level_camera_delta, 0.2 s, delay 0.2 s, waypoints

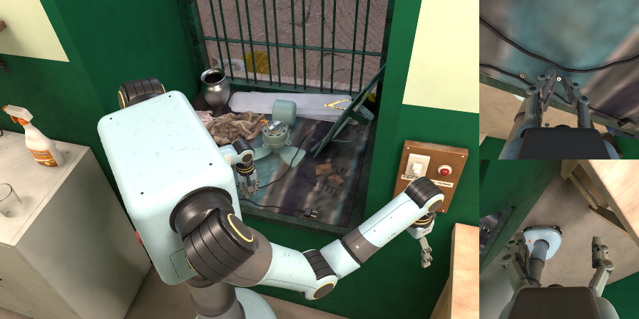R 324 1094 636, 0 100 0, 43 0 -90, 104. L -122 1330 1049, 1 100 0, 99 -1 11, 14. Camera 1342, -9 73 67, 99 12 0

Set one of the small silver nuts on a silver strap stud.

R500500500 L500502497
